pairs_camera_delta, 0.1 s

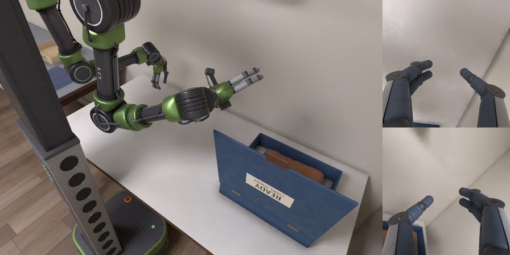R 184 -148 771, 87 -44 24, 19 -15 -97, 49, tips 0 -34 145, 12 33 147, -12 32 147. L -171 -248 1441, -2 73 68, 50 -58 64, 53, tips 0 36 145, 12 -34 146, -12 -35 146. Base. Camera 965, 2 -74 -67

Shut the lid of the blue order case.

R: position x=+4 y=+17 z=-25 rotation rx=+8.9 ry=+0.6 rz=+6.3 grip=+1 thumb thumb_x=+0 thumb_y=+0 thumb_z=+0 index index_x=+0 index_y=+0 index_z=+0 middle middle_x=+0 middle_y=+0 middle_z=+0 | L: position x=+0 y=+0 z=+0 grip=-1 index index_x=+0 index_y=+0 index_z=+0 middle middle_x=+0 middle_y=+0 middle_z=+0 | base forward=+0 left=+0 turn_left=+0.0
